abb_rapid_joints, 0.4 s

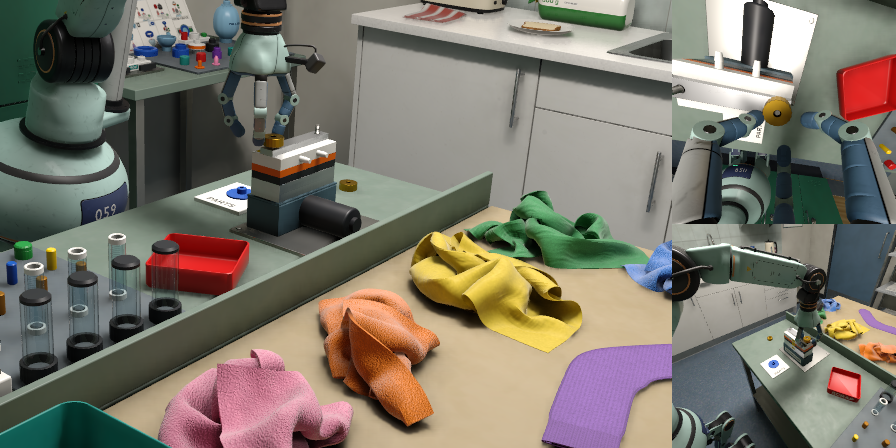R joints 26 21 76 5 73 92, 487 -225 162, 1 -1 -100, -48 -88 1, 47, tips 0 -34 147, 26 15 146, -26 15 146. Torso joints 148. Base. Camera 1171 -1480 570, -37 86 -36, 91 42 6
MoveAbsJ [25.6,20.6,75.5,4.8,72.8,92.1], vmax, fine, tool0;
g_MoveTo 47.3;
Set_thumb [0.0,-34.4,147.4];
Set_index [26.1,15.2,146.5];
Set_middle [-26.3,15.1,146.2];
Set_torso [148.3];
Set_base [0.0,0.0,0.0];

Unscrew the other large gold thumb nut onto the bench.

MoveAbsJ [24.0,23.5,70.4,4.8,75.1,105.3], vmax, fine, tool0;
g_MoveTo 43.8;
Set_thumb [0.0,-29.6,146.3];
Set_index [26.3,15.4,146.3];
Set_middle [-26.2,15.0,146.3];
Set_base [0.0,-0.1,0.0];
